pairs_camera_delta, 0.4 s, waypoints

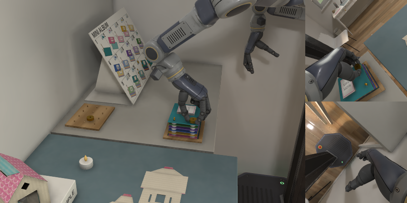R 463 -161 1439, 62 76 19, -76 53 38, 96, tips 15 -12 123, 21 106 124, 4 106 125, -13 107 122, -28 104 102. L 121 51 1050, 2 89 46, -94 -14 30, 16, tips 16 -33 124, 24 -63 125, 6 -64 124, -10 -43 56, -22 -42 51. Base. Camera 1401, 0 -89 -46

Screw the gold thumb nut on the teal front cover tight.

R: position x=+0 y=+0 z=-1 rotation rx=+0.2 ry=-0.1 rz=+0.4 | L: position x=+1 y=-1 z=+1 rotation rx=+0.1 ry=+24.6 rz=+12.8 grip=-14 thumb thumb_x=+0 thumb_y=-3 thumb_z=-1 index index_x=+0 index_y=+2 index_z=-1 middle middle_x=+0 middle_y=+2 middle_z=-1 ring ring_x=+0 ring_y=+0 ring_z=+0 little little_x=+0 little_y=+0 little_z=+0 | base forward=+0 left=+0 turn_left=+0.0
